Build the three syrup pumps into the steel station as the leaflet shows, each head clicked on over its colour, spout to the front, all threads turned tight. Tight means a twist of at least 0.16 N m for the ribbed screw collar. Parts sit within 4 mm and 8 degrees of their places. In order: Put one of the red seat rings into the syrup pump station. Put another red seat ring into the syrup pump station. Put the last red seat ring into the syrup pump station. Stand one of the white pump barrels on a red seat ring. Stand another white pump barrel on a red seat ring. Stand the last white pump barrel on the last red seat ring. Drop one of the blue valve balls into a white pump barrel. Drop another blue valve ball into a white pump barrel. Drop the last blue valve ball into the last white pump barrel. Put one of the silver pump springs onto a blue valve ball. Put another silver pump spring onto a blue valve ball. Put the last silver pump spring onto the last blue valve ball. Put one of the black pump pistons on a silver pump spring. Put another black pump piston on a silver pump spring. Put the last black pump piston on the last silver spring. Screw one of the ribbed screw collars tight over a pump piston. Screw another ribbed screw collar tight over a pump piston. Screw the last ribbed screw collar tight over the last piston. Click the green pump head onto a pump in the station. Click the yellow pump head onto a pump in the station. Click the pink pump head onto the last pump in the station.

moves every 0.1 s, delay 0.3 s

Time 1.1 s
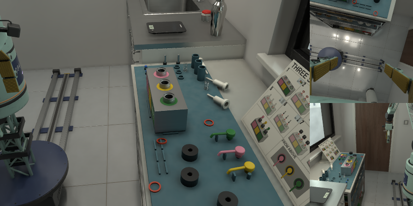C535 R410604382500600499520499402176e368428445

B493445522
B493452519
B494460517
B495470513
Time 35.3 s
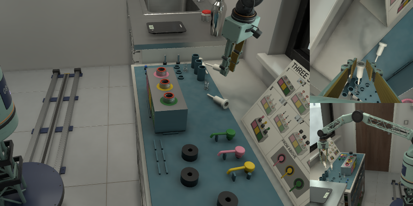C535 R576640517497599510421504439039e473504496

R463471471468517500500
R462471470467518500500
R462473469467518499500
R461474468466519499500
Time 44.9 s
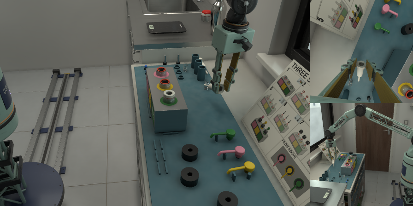C535 R562642487496600492406493467040e467489490

R460464504468516502500
R460464504468517502500
R459465504468517501500
R458467505469516501500
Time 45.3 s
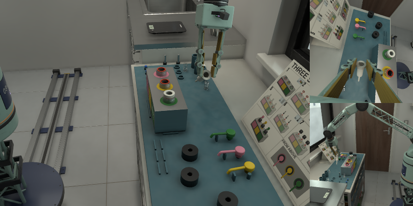C535 R546626489490589455401486494040e459482509

R456469505471515502500
R455471505473515502500
R459481504476514502500
R469495504481511502500
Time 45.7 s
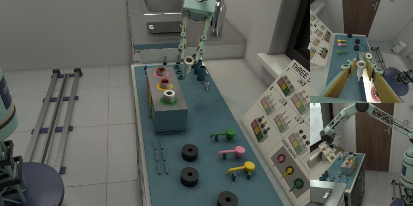C535 R527611491478565427403492522040e457485524

R482505503488507503500
R492507501
R498506500
R500503499500501500500
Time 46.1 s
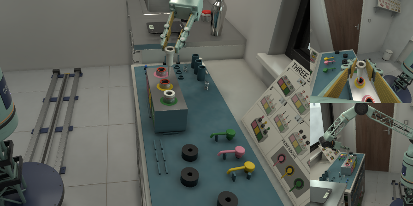C535 R512605492466542416407500538040e459493531

hold
hold
hold
hold
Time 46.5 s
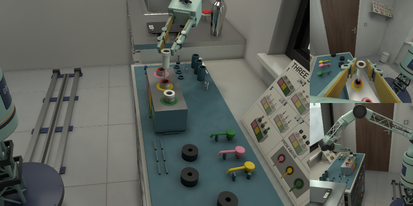C535 R511607492463539416408500540040e460496531

R499515499500500499500
R498530498
R499536498499500499500
R499533500
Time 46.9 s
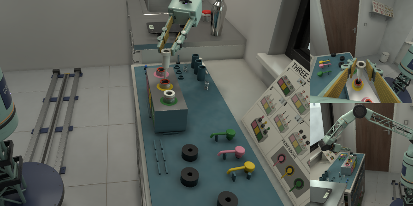C535 R511608492463540416408500540040e461496532

R499530500
R499530500
R500529500
R500527500
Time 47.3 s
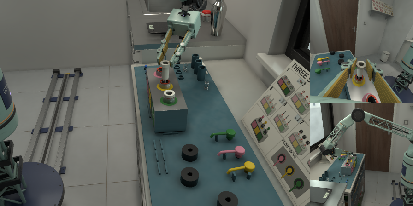C535 R510622492463538415409501541040e465507533

R501520500
R500513500
R500505500
hold
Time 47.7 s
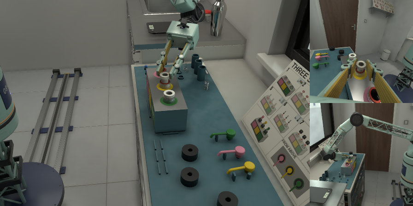C535 R510634492463539416409501541040e467515534

hold
R500500500500500500511
hold
hold
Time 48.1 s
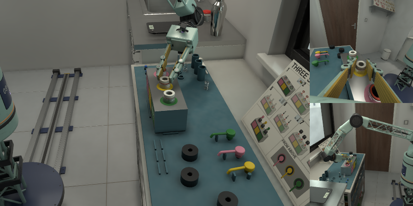C535 R510637492464540416408501540040e467515534

hold
hold
hold
R503486504503497502472
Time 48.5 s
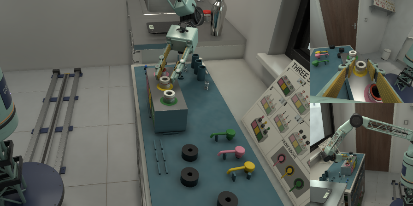C535 R510637492464539416408501540051e467515534

R507473511505492504500
R515472526510485506500
R524483539514479509500
R528490546516476511500
R529495548517474512500
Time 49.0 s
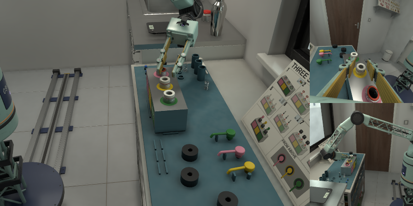C535 R514628497472545415404493528036e463505537

R530499548518473513500
R529502547519472513500
R529503546520471512500
R528505546521471512500
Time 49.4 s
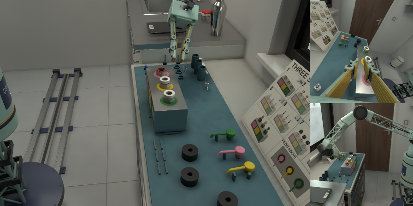C535 R526626517492561421405472488023e454495544

R527506546521471512500
R526507543521472512500
R525507541520474512500
R525508540520475511500
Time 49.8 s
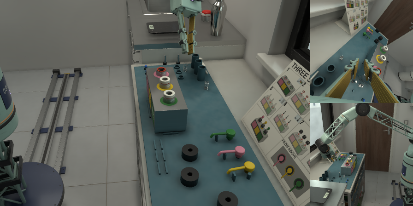C535 R538628537507580440426464443023e450487545

R524510540520475511500
R523511538519476511500
R524513539519476511500
R524516540519476511500
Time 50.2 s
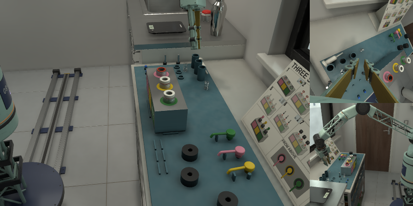C535 R548631555508593465460471413023e452488541

R524517540519477510500
R520521536517480509500
R516522531515483508500
R514523527513485507500
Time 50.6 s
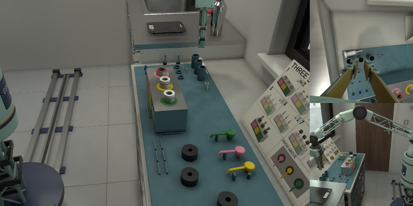C535 R558636572499599489497489401023e461503538

R510524518511488505500
R505524511509491503500
R501517505506496502500
R500511502
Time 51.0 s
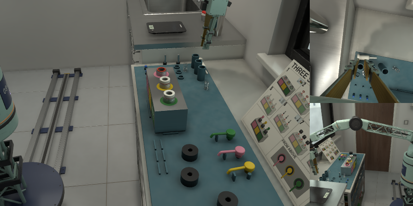C535 R564645584488599504521506402023e469527538

R500505500
hold
R500501500
hold
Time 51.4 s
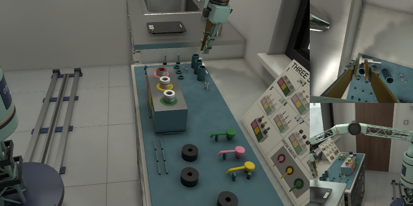C535 R564650585486599508524511404023e471532537

hold
hold
R499511501
R497521502
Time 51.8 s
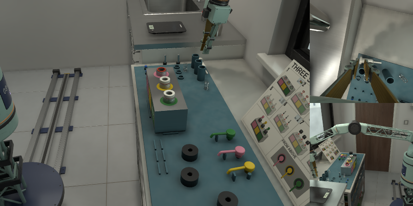C535 R564650585486599508524511404023e471532537

R497524502
R498518502
R499512501501500499500
R499510501
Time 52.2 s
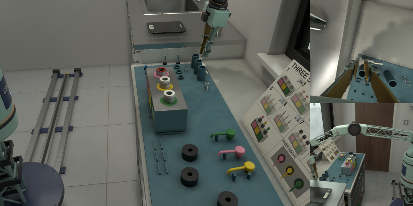C535 R563657586485599508524511404023e471535537

R499504500
hold
hold
R500500500500500500477
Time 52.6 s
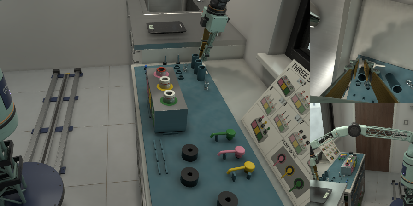C535 R563661586486599509524512404023e472536538

hold
hold
hold
hold
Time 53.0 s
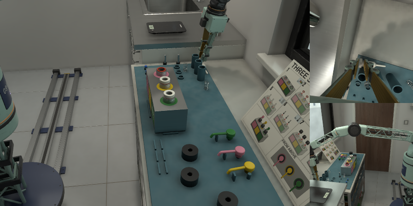C535 R562661586486599509524512404011e472536538

hold
R500488500
R500476500
R500464500
R499462497
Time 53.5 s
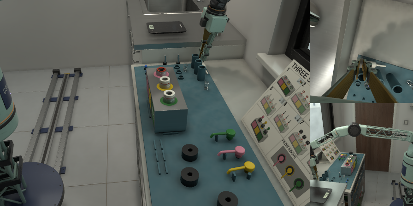C535 R562661586486599509524512404010e471535537

R493466483
R487474467499499502500
R483484456498494504500
R482492452496489507500
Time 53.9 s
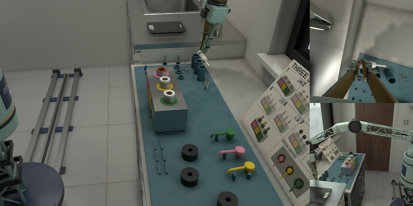C535 R562646585487599509524512404010e469521535

R481498451494485511500
R482502451493483512500
R482510451492481513500
R482517453492481513500
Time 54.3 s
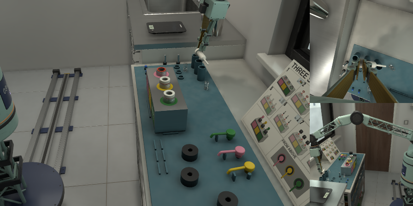C535 R555640566482598505534511407010e468510526

R485528459492481512500
R487535466493482511500
R492535480494487508500
R497530491495491505500
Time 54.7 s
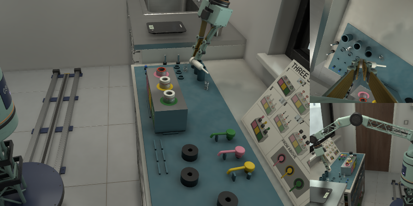C535 R547645546467594490556511418010e473520523

R499520498
R500513499
R500507500
R500506500
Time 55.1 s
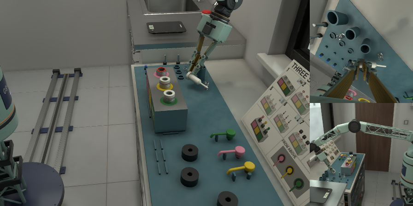C535 R544658539460589478568513428010e476535526

R500506500
R500505500
R500503500
hold
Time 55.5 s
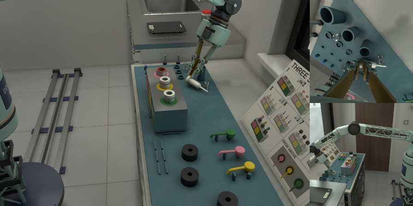C535 R544661538460589477569512428010e476536526

hold
R500500500500500500513
R501499500
hold
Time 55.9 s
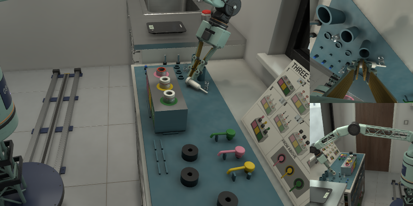C535 R544662538460589477569512428010e476537526

R500500500
hold
hold
hold
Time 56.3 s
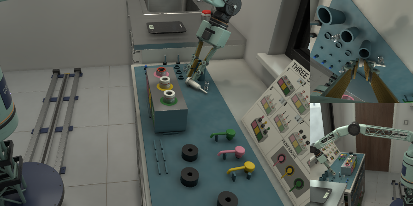C535 R545662538460589477569512428023e476537526

hold
hold
hold
hold
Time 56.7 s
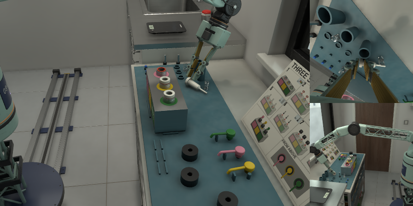C535 R544662539460589477569512428023e476537526

hold
hold
R504490502499494500500
R506480504499487500529
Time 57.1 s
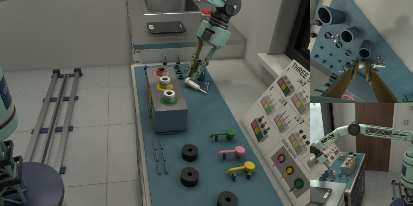C535 R544662539460589477569512428023e476537526

R503475506499477500500
R498476506498468500500
R493479508497464500500
R488483508496463499500
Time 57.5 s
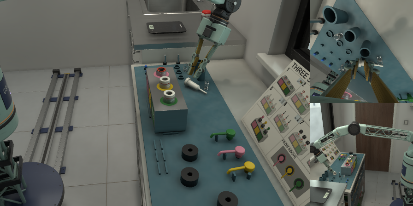C535 R546657539463589472578512438028e474532530

R485489507497463499500
R482493508497463499500
R481499507497463499500
R481503506498463499500
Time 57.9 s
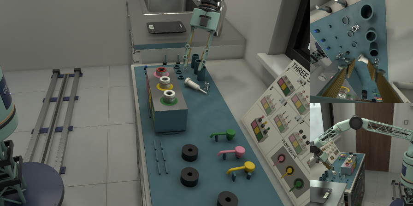C535 R542649542483588455598512486052e463510541

R483509503498463500500
R485514501498465500500
R491517499499472500500
R497514498500480500500
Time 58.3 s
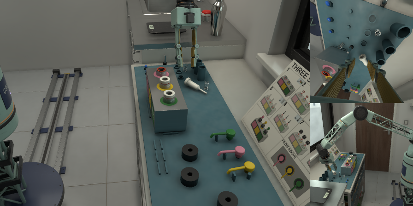C535 R535650544511586450591511540052e451492548

R501511497500490501500
R501508497
hold
R501501499
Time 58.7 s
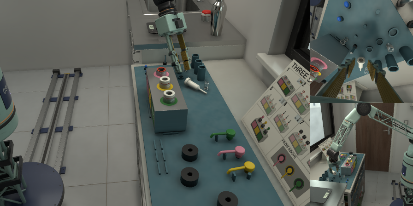C535 R532656544530585456570512571052e448488548

hold
hold
hold
hold
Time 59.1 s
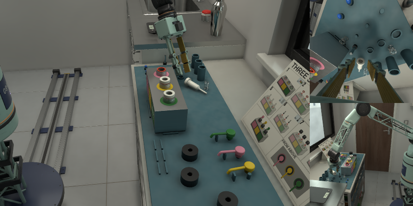C535 R532658543529585456570513571052e449488548

R503509495
R507517489
R508520488
R506516490
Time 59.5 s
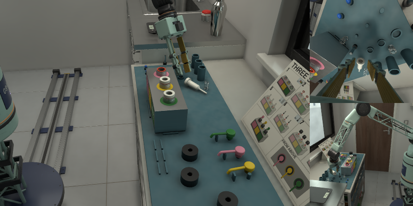C535 R533659542529585456570513571052e450489547

R504511493500500499500
R503508496
R501503499
hold
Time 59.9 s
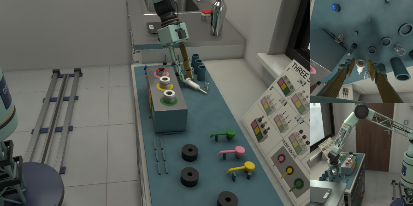C535 R535666538529585456570513570052e454495546

R500500500
R500499500500500500460
R500500500500500500460
R500500500500500500460
